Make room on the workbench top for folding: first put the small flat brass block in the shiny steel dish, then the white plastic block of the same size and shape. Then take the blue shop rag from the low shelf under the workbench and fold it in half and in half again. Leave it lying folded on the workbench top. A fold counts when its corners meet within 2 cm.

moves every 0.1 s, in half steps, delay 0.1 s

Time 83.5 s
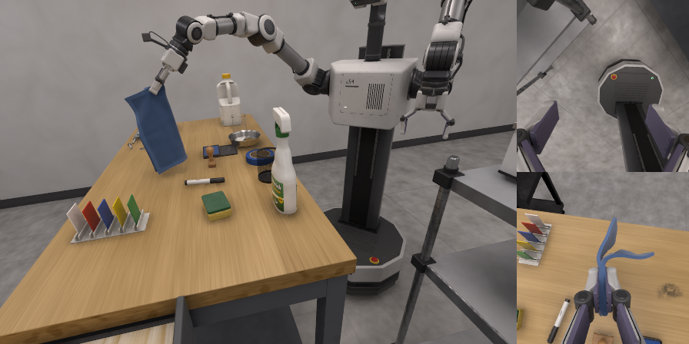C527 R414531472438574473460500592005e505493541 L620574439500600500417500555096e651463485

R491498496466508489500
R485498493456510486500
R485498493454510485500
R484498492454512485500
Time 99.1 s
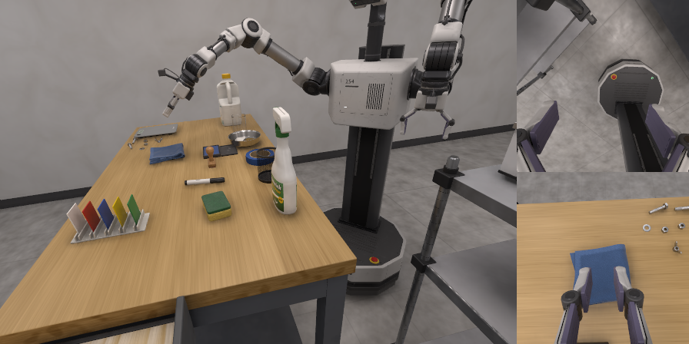C527 R403560517434574487480500598026e492494578 L620574439500600500417500555096e651463485

R504498502
hold
hold
hold
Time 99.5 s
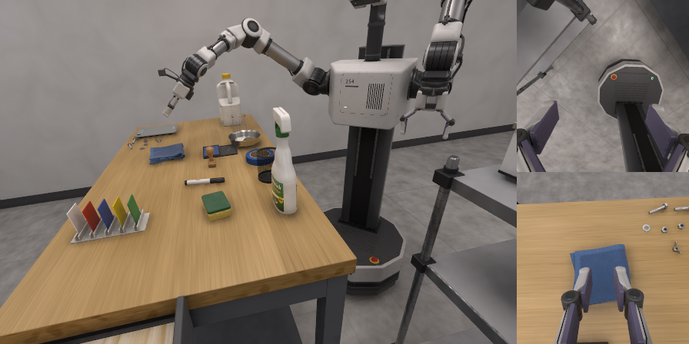C527 R403560517434574487480500598026e492494578 L620574439500600500417500555096e651463485

done
